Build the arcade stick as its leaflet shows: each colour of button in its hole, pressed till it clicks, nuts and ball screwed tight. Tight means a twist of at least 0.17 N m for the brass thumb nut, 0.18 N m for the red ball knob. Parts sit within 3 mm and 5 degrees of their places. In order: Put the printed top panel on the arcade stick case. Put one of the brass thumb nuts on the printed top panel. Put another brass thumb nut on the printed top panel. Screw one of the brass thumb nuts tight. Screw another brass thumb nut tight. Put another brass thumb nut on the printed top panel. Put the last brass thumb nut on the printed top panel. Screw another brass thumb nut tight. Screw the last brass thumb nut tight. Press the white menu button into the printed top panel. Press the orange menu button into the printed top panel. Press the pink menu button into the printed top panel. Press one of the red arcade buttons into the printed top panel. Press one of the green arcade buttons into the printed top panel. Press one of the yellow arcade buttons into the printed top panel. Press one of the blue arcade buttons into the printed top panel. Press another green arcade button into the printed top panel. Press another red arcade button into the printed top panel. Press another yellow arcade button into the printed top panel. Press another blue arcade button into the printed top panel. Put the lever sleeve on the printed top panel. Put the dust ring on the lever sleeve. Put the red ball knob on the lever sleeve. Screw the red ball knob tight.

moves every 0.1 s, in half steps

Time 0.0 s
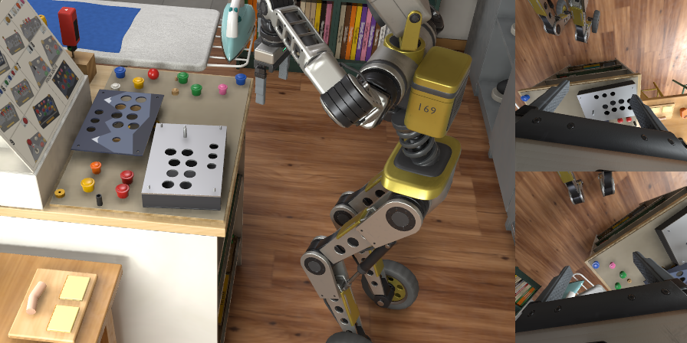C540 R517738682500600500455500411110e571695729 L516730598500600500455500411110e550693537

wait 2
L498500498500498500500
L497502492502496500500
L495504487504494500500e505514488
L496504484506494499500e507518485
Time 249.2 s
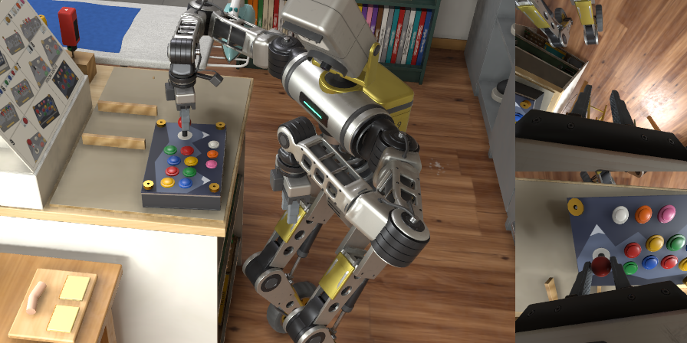C540 R462774622500600500508500400033e469735692 L526764529500600500523500403034e571724475

R498500500500614500500e502494500
R498502502500614500500
R498502502500612500500
R498500502500612500500
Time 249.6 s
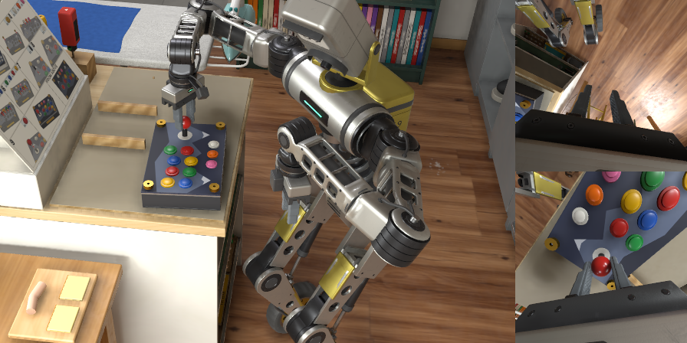C540 R462774622500600500431500428033e469734692 L526764529500600500523500403034e571723475

R498500502502614500500
R498500502502614500500
R500500502502614500500e502494502 Le500502500
R500502502502614500500
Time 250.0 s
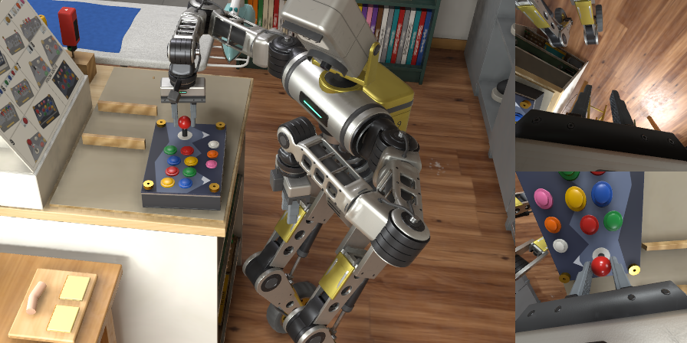C540 R462775622500600500400500504033e469734692 L526764529500600500523500403034e571723475

R500502502502612500500
R500500502500612500500
R500500502500612500500
R500500502500612500500
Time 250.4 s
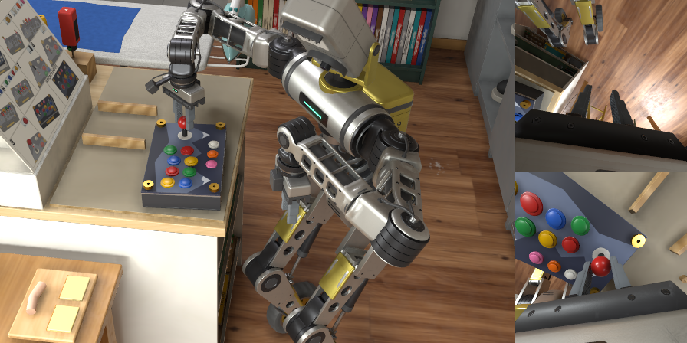C540 R461775622500600500437500578033e469734692 L526764529500600500523500403034e571723475

R500500502500612500500e502494500
R502502502500612500500
R502502502500612500500
R502500502500612498500
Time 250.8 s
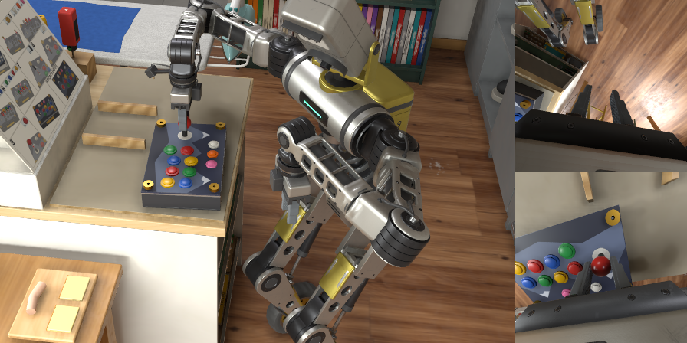C540 R461775622499600500517500599033e469733693 L526764529500600500523500403034e571723475

R502500500500612498500
R502500500500610500500
R500500500500610500500e502494500
R500500500500612500500
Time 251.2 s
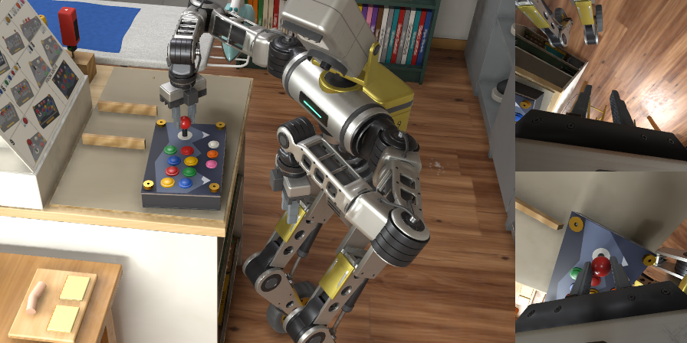C540 R461775622500600500585500553033e469733693 L526764529500600500523500403034e571723475

R500500500500606500500
R500500500500566500500
R500500500500522500510
R500500500500502500508
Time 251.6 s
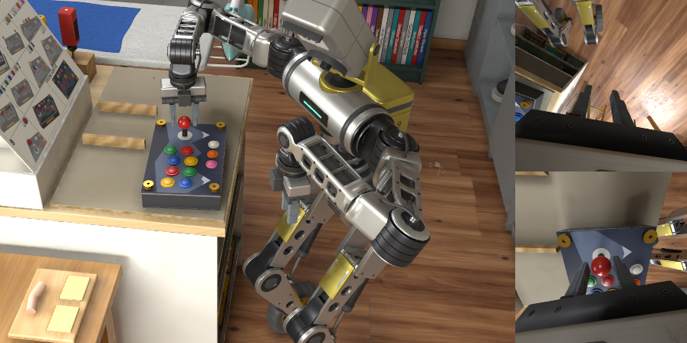C540 R462775622500600500599500516043e469732693 L526764529500600500523500403034e571723475

hold
hold
hold
hold
R500500500500454500500
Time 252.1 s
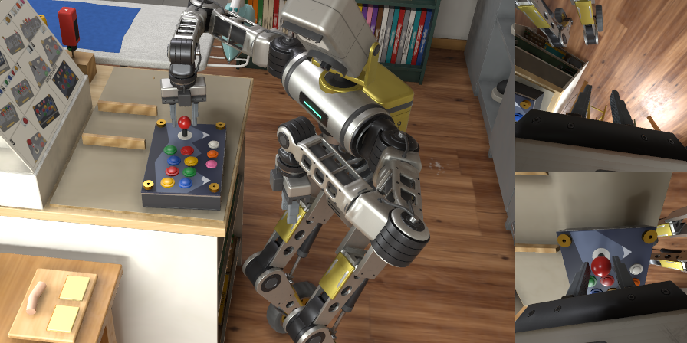C540 R462775622500600500598500521041e469732693 L526764529500600500523500403034e571723475

R500500500500406500500
R500500500500390500500
R500500500500388500500e502496500
R500502500500388500500
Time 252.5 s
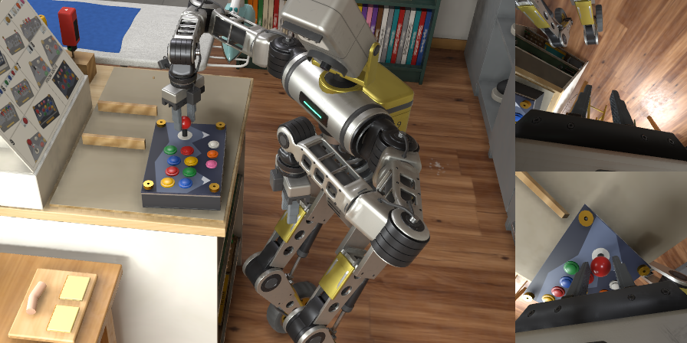C540 R462775622500600500560500580041e469733693 L526764529500600500523500403034e571724475

R500500500500390500500
R500500500500388500500
R500500500500388500500
R500500500500388500500
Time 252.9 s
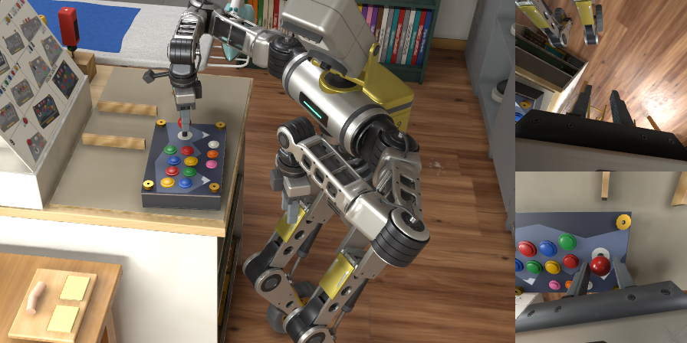C540 R462775622500600500480500598041e469733693 L526764529500600500523500403034e571724475

R500500500500388500500
R500500500500388500500e502496500
R500500500500388500500
R500500500500390500500
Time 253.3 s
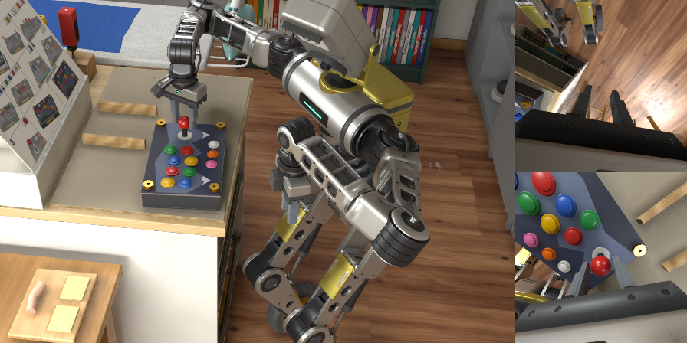C540 R462775622500600500408500540041e469733693 L526764529500600500523500403034e571724475

R500500500500390500500
R500500500500388500500
R500500500500388500500
R500500500500388500500
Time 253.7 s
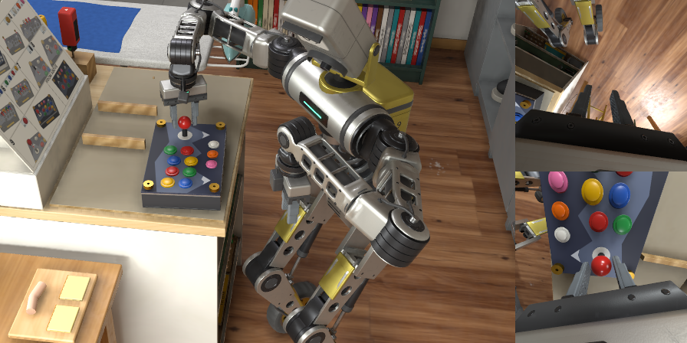C540 R462775622500600500409500458041e469734693 L526764529500600500523500403034e571724475

R500500500500388500500e502496498
R500500500500388500500
R500500500500388500500
R500500500500388500500
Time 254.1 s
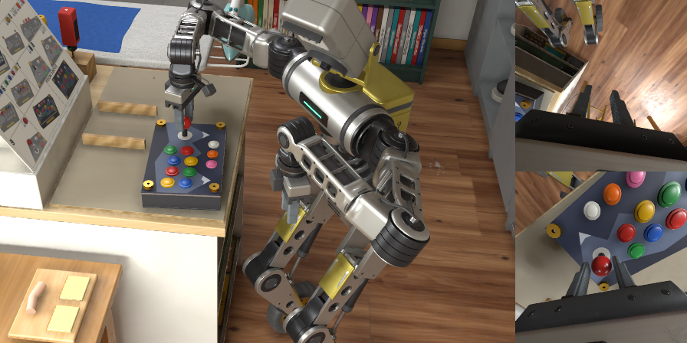C540 R462775622500600500461500408041e469734693 L526764529500600500523500403034e571724475

R500500500500388500500
R500500500502390500500
R500500500500390500500e498498498
R500500500500388500500
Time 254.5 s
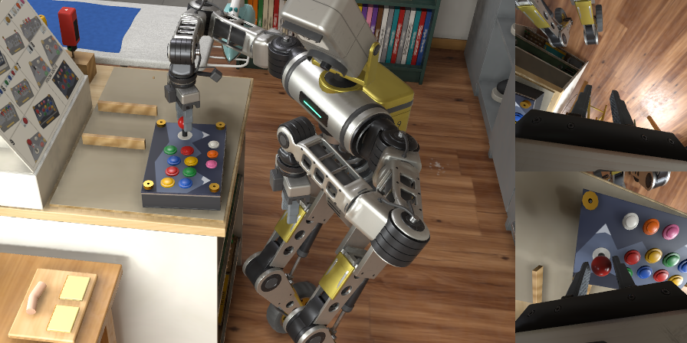C540 R461775622500600500543500410041e469735692 L526764529500600500523500403034e571723475

R500500500500396500500
R500500500500436500500
R500500500500478500488
R500500500500496500500
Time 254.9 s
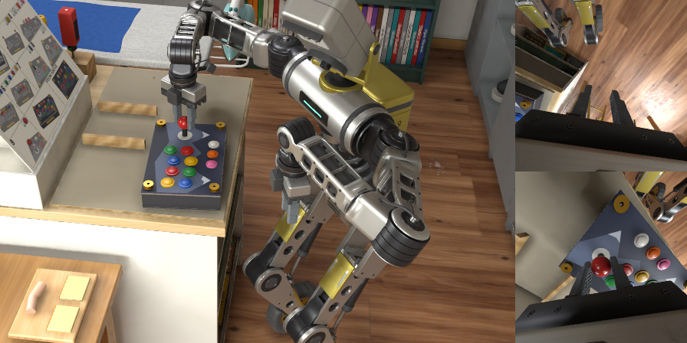C540 R462775622500600500581500442033e469735692 L526764529500600500523500403034e571723475

hold
hold
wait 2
R500500500500548500500
R500500500500594500500
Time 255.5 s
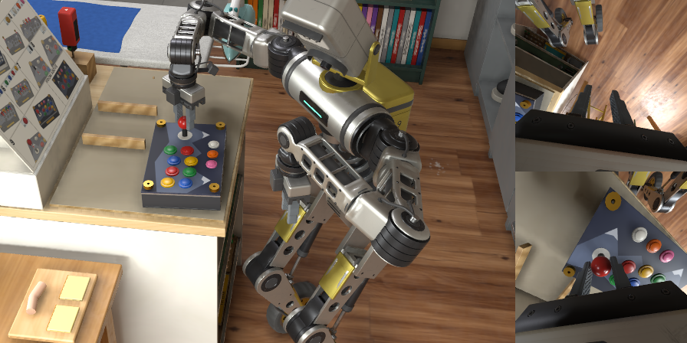C540 R462775622500600500565500424033e469735692 L526764529500600500523500403034e571723475

R500500500500610500500e500492500 Le502500500
R500500500500612500500
R498500502500612500500
R500500502500612500500
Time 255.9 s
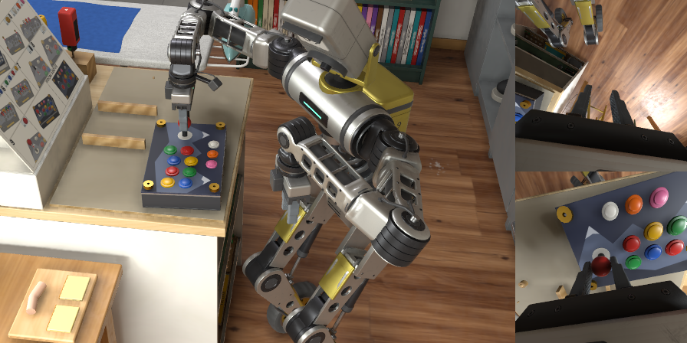C540 R462775622500600500486500401033e469734692 L526764529500600500523500403034e572723475

R500500502500612500500
R500500502500612500500
R500500502500612500500
R500500502500612500500e504494502
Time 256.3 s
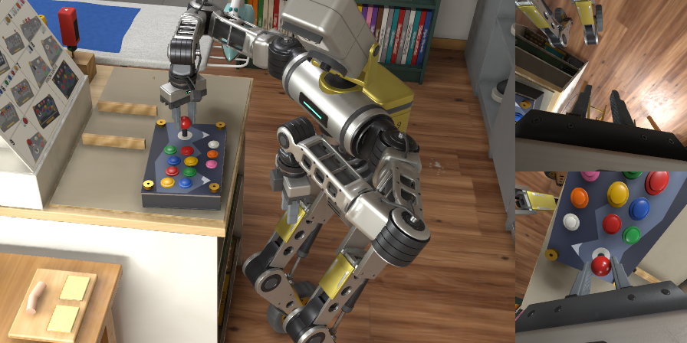C540 R462775622500600500417500445033e469734692 L526764529500600500523500403034e572723475

R500500502500612500500
R500500502500612500500
R500500502500612500500
R500500502500612500500
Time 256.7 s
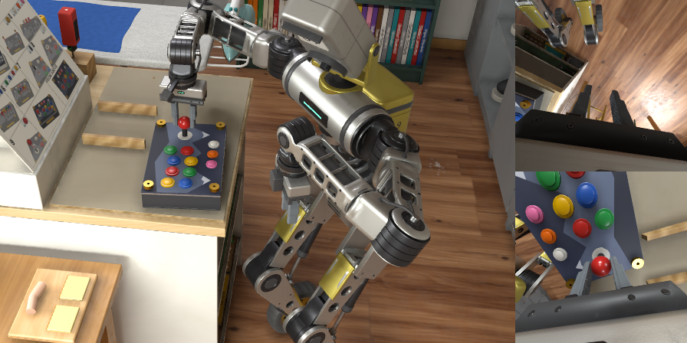C540 R461775622500600500403500526033e469734692 L526764529500600500523500403034e571723475

R500500502500612500500
R500500502500612500500e502494500
R500500502500610500500
R500500502500610500500
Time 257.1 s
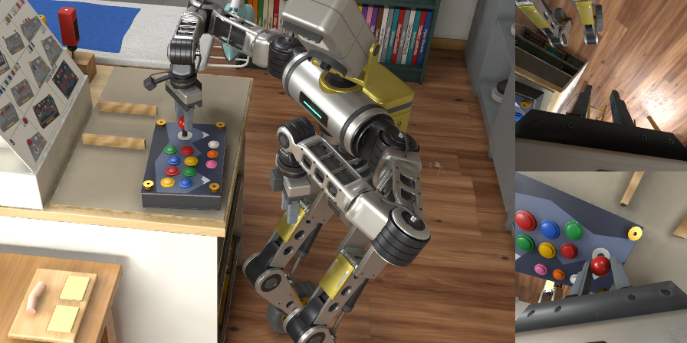C540 R461775622500600500446500584033e469733693 L526764529500600500523500403034e571723475

R500500502500612500500
R500500500500612500500
R500500500500612500500
R500500500500612500500e502494502
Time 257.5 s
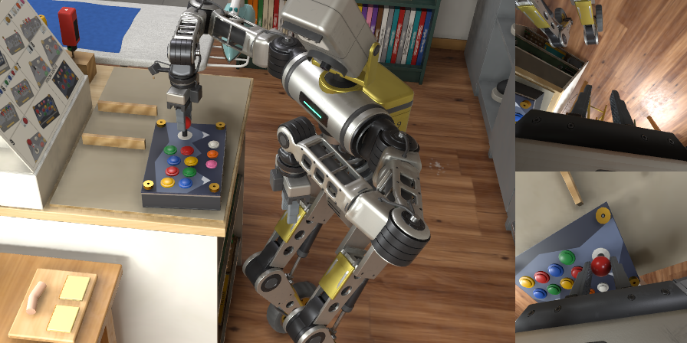C540 R461775622500600500537500593033e469733692 L526764529500600500523500403034e572723475

R500500500500612500500
R500500500500612500500
R500500500500612500500
R500500500500604500500
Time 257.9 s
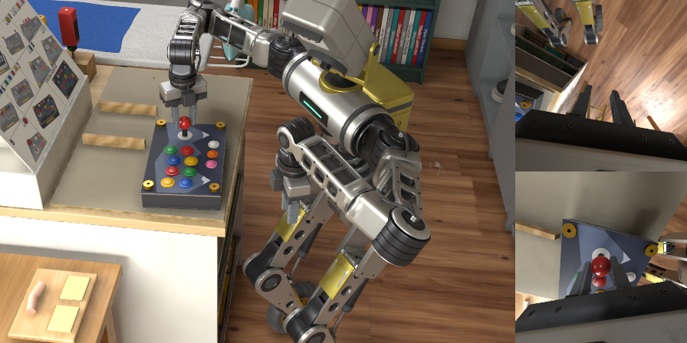C540 R462775622500600500594500535033e469733693 L526764529500600500523500403034e572723475

R500500500500564500500
R500500500500524500510
R500500500500504500508
hold
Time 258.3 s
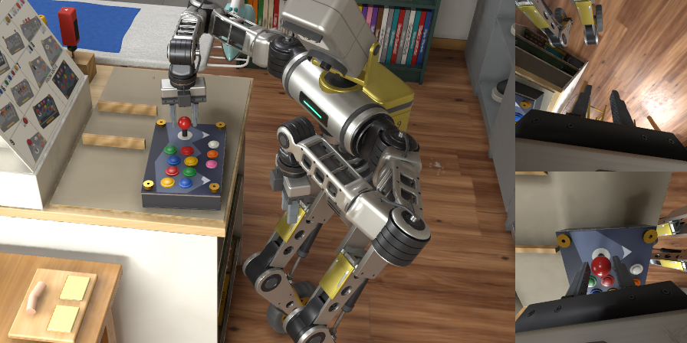C540 R462775622500600500599500516041e469733693 L526764529500600500523500403034e572723475

hold
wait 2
R500500500500454500500
R500500500500406500500e502494500
R500500500500390500500
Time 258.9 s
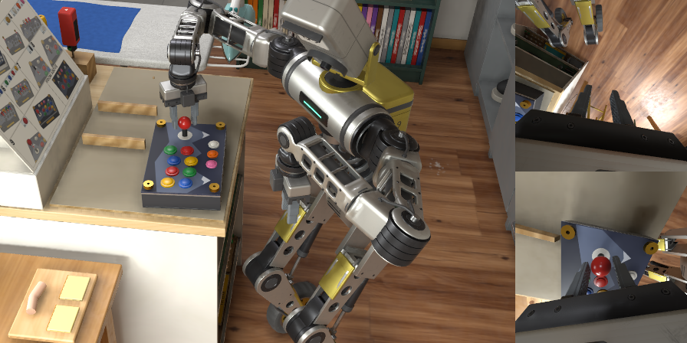C540 R462775622500600500592500539041e469732693 L526764529500600500523500403034e572723475

R500500500500388500500
R500500500500388500500
R500500500500388500500
R500500500500388500500
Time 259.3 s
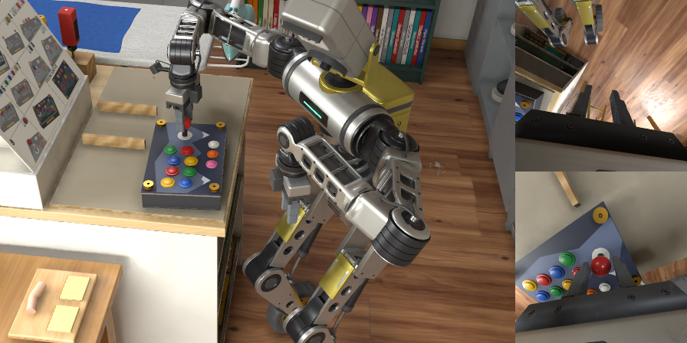C540 R462775622500600500522500598041e469733692 L526764529500600500523500403034e572723475

R500500500500388500500
R500500500500388500500
R500500500500388500500e502496500
R500500500500390500500
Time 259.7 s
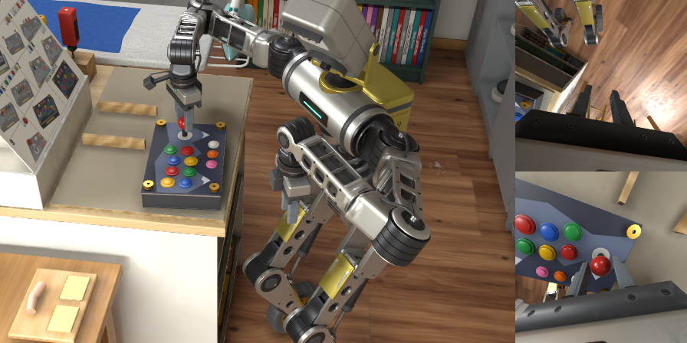C540 R462775622500600500441500581041e469733692 L526764529500600500523500403034e572723475

R500500500500390500500
R500500500500388500500
R500500500500388500500
R500500500500388500500
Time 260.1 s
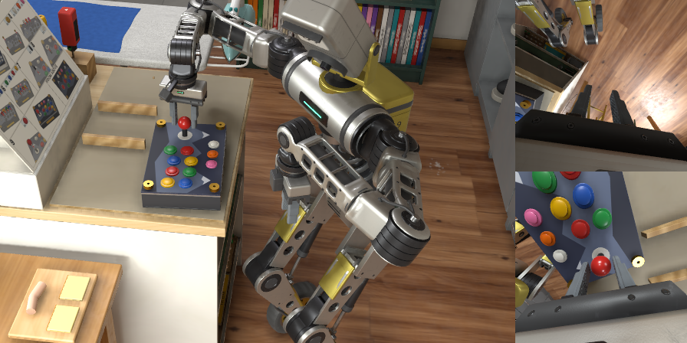C540 R461775622500600500402500520041e469734692 L526764529500600500523500403034e572723475

R500500500500388498500
R500500500500388500500e502496500
R500500500500388500500
R500500500500390500500
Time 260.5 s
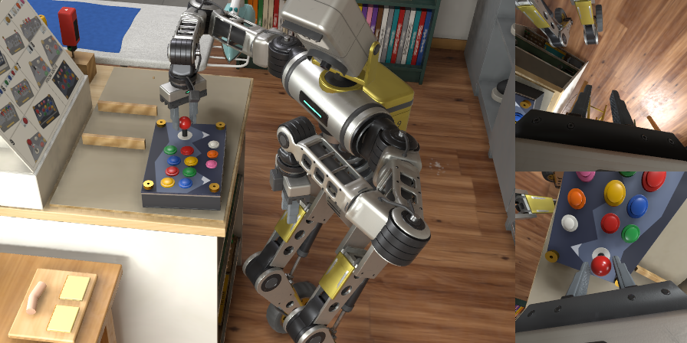C540 R462775622500600500427500432041e469734693 L526764529500600500523500403034e572723475

R500502500500390500500
R500500500500388500500
R500500500500388500500
R500500500500388500500
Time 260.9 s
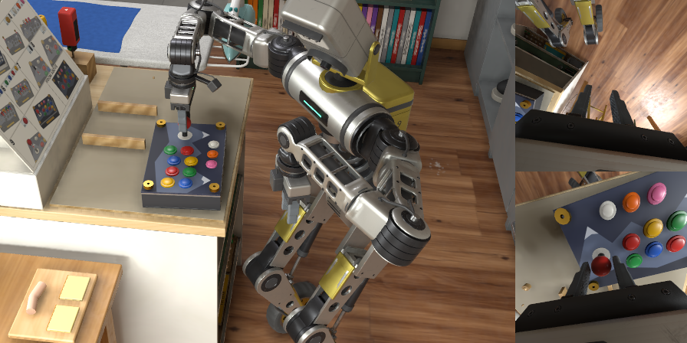C540 R462775622500600500492500400041e469735692 L526764529500600500523500403034e572723475

R500500500500388500500e500496500 Le502500500
R500500500500388500500 Le498508500
R500498500500396500500
R500500500500436500500
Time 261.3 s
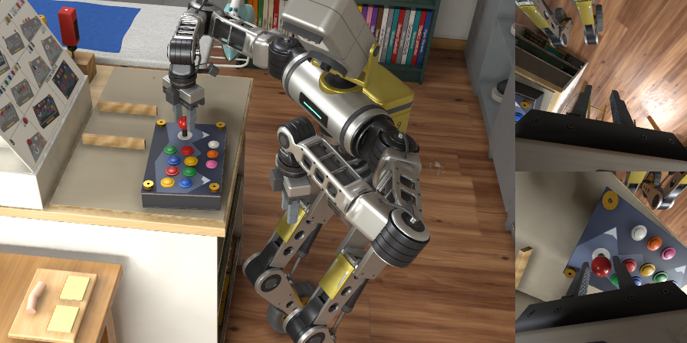C540 R462775622500600500575500434041e469735692 L526764529500600500523500403034e571724475

R500502500500478500488
hold
hold
hold
hold
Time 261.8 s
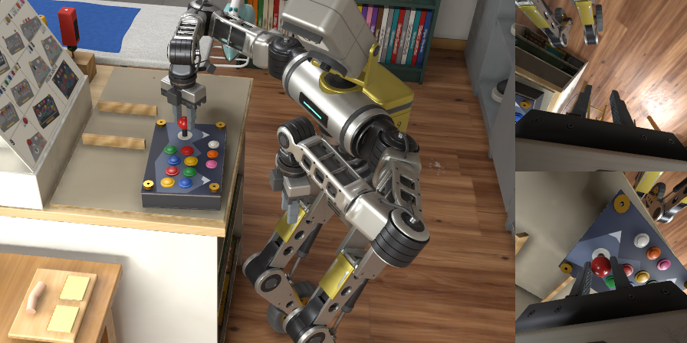C540 R462775622500600500581500442033e469735692 L526764529500600500523500403034e571724475

hold
R500500500500546500500
R500500500500594500500
R500500500500610500500
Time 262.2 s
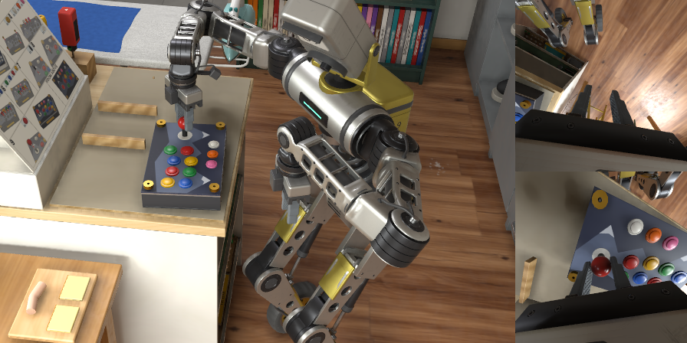C540 R462775622500600500556500417033e469735692 L526764529500600500523500403034e571724475

R500500500500612500500e502496500
R500500500500612500500
R500500502500612500500
R500500502500612500500
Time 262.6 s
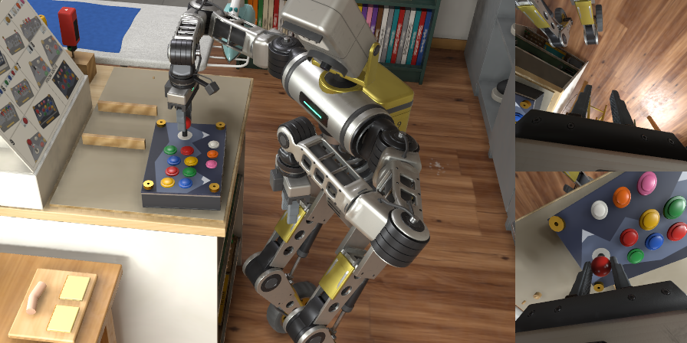C540 R462775622500600500466500406033e469735693 L526764529500600500523500403034e571724475

R500500502500612500500
R500500502500612500500e500492500 Le500502500
R500500502500612500500
R500500502500612500500
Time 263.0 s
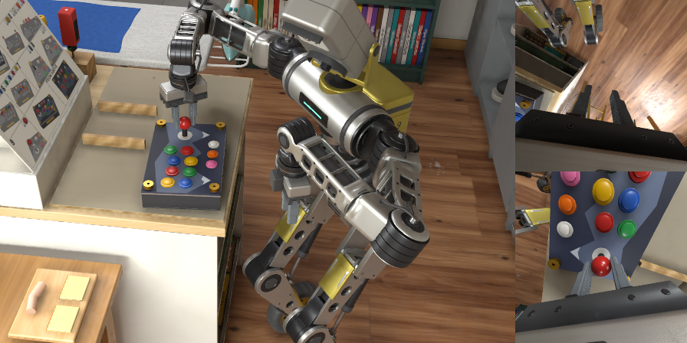C540 R462775622500600500407500463033e469734693 L526764529500600500523500403034e571724475

R500500502500612500500
R500500502500612500500
R500500502500612500500
R500500502500612500500
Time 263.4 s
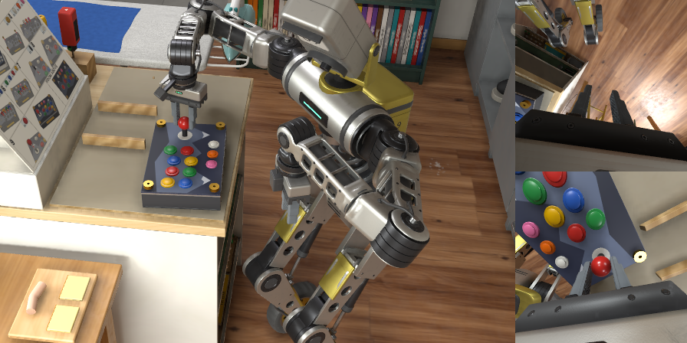C540 R462775622500600500411500546033e469734693 L526764529500600500523500403034e571724475

R500500502500612500500e502492498
R500500502500610500500
R500500502500610500500
R500500502500612498500
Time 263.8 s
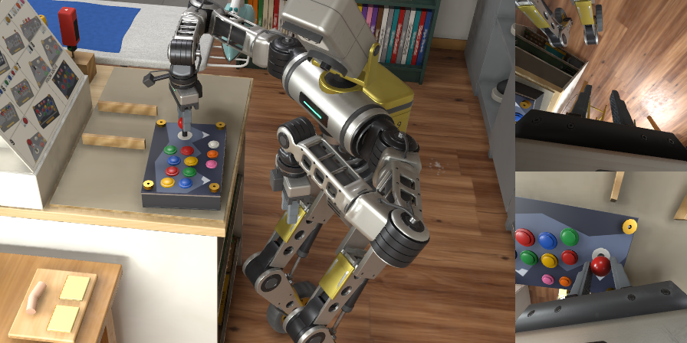C540 R461775622500600500474500597033e469733693 L526764529500600500523500403034e571724475

R500500502500612498500
R500500500500612500500
R500500500500612500500
R500500500500612500500e502492500
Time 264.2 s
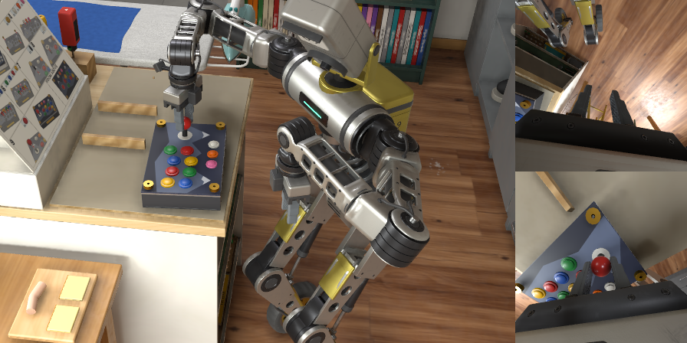C540 R462775622500600500555500583033e469733693 L526764529500600500523500403034e571724475

R500500502500612500500
R500500500500612500500
R500500500500604500500
R500500500500566500500
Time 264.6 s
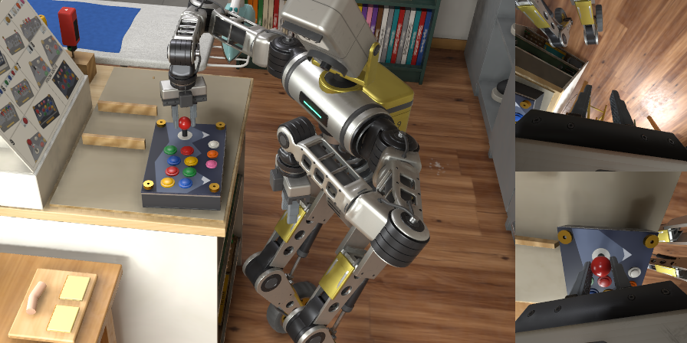C540 R462775622500600500598500520033e469733693 L526764529500600500523500403034e571724475

R500500500500524500510
R500500500500504500508
hold
hold
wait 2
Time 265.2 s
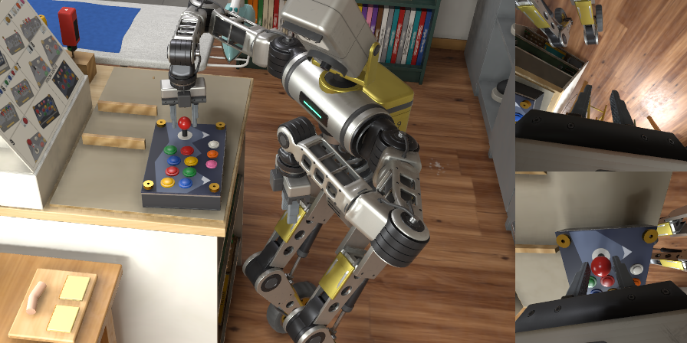C540 R462775622500600500599500516041e469733693 L526764529500600500523500403034e571724475

R500500500500452500500
R500500500500404500500
R500500500500388500500
R500500500500386500500e502498502
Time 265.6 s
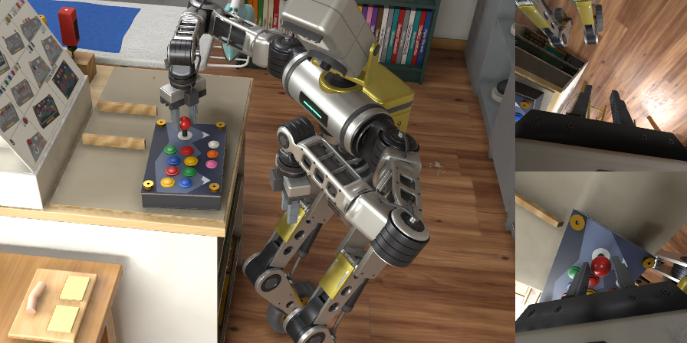C540 R462775622500600500567500574041e469733693 L526764529500600500523500403034e571724475

R500500500500386500500
R500498500500388500500
R500500500500388500500
R500500500500386500500
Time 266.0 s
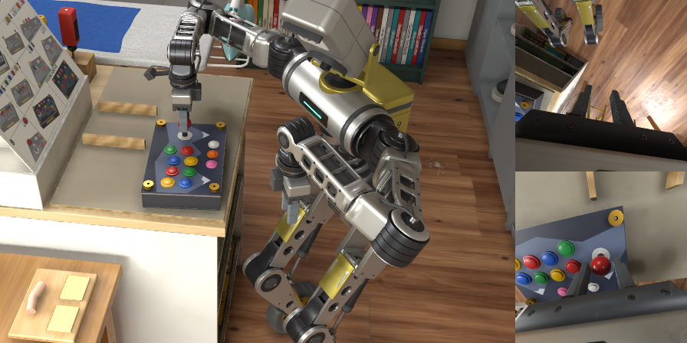C540 R462775622500600500488500599041e469733693 L526764529500600500523500403034e571724475

R500500500500386500500
R500500500500388500500e502498502
R500500500500388500500
R500500500500386500500
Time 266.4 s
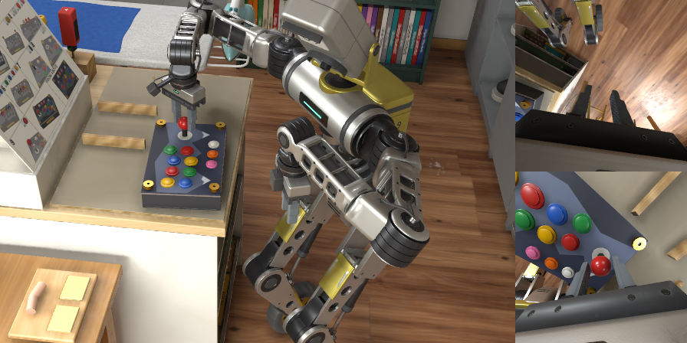C540 R462775622500600500417500556041e469733692 L526764529500600500523500403034e571724475

R500500500500386500500
R500500500500388500500
R500500500500388500500e504496504
R500500500500386500500
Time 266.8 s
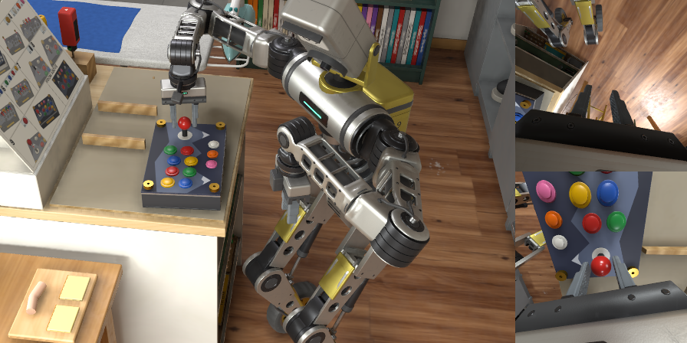C540 R461775622500600500403500474041e469734692 L526764529500600500523500403034e571724475

R500500500500386500500
R500500500500386498500
R500500500500388498500
R500500500500388500500
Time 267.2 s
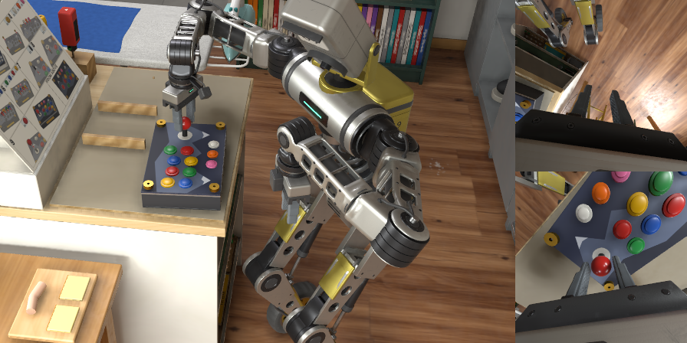C540 R462775622500600500456500410041e469734692 L526764529500600500523500403034e571724475

R500500500500386500500
R500500500500394500500e504498500
R500500500500434500500
R500500500500478500483
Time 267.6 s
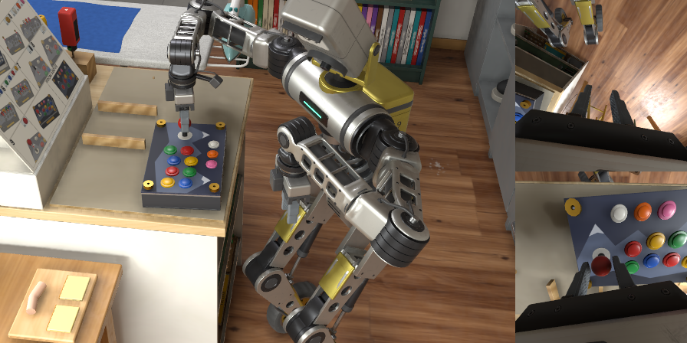C540 R462775622500600500516500401040e469734692 L526764529500600500523500403034e571724475

hold
hold
hold
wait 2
R500500500500548500500
